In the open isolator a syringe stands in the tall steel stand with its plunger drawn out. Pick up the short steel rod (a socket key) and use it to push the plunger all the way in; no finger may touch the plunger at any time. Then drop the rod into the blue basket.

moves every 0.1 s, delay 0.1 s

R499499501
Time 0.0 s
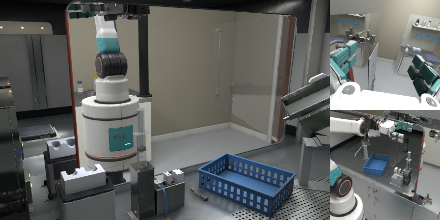C514 R430472493419510442443508581120e421428627

R499501501
R499506501e500507500
R498512501e499515501
R498517501e499520501
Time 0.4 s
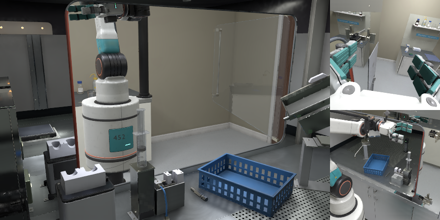C514 R430474493419510442443508581120e421429626

R499522501e500520499
R499525501e501520498
R499522501e500520499
R499520501e500520500
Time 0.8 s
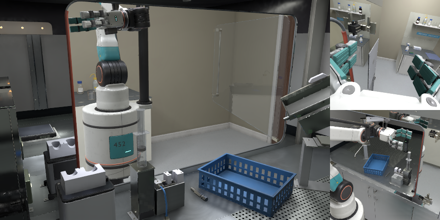C514 R430484493419510442443508581120e422438626

R499519501e500520501
R499519501e499520501
R499519501e499520501
R498518502e499521501
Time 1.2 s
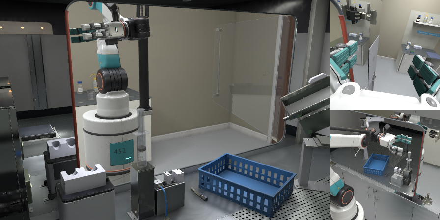C514 R430494493419510442443508581120e422447626

R498519501e499521501
R499519501e500521500
R499519501e500521500
R499519501e500521501
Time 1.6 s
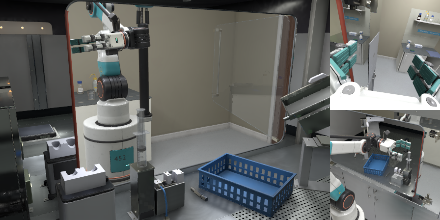C514 R430502493419510442443508581120e422456626

R499517501e499521502
R499511501e498519503
Re499511502
R498500501
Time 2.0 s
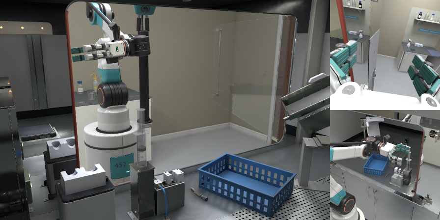C514 R430509493419510442443508581120e421466627

R499500501
hold
hold
R504507501499501495500
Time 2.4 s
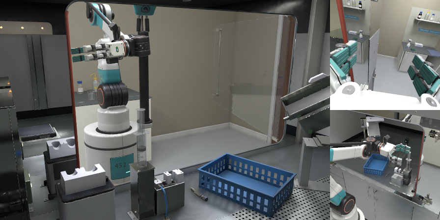C514 R430509493419510442443508581120e421466627

R511516500499502489500
R520525498498503482500
R527532498498505477486
R532536498498506474500
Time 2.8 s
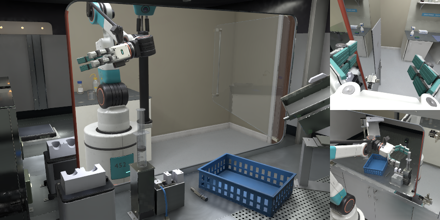C514 R437518492421525444449522583120e423464622

R535538498498506472473
R536539499498506472500
R537538499498507472477
R538537499499507472500
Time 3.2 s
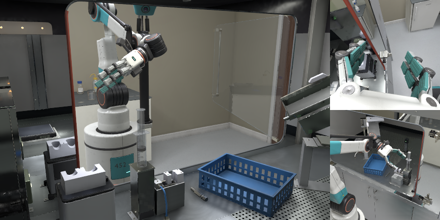C514 R453535491431553450470542586090e427462613

R538536498499506471484
R539535498499506471500
R539535498499507472484
R540534497499507472500
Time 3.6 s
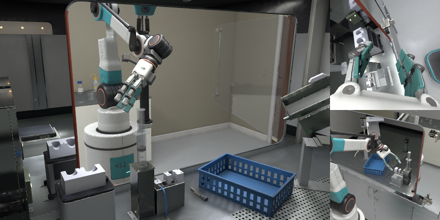C514 R471552490453576455499551586064e431461608

R541533496499507472484
R542531497499507471500
R543530497500507471484
R543529497500507471500
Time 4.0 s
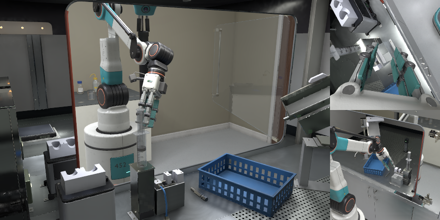C514 R490567489483589457530546584037e435461602

R543528496500507471500
R543528494500507471500
R541528492500508471500
R538530488501508472500
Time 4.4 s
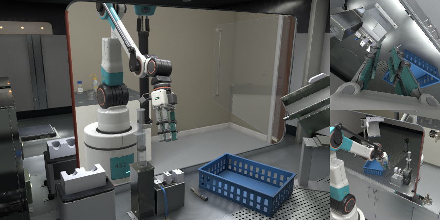C514 R510580486516589457556527579026e441461594

R535532484501507473500
R529535480501507475500
R523537478501506479500
R517536481501505484500
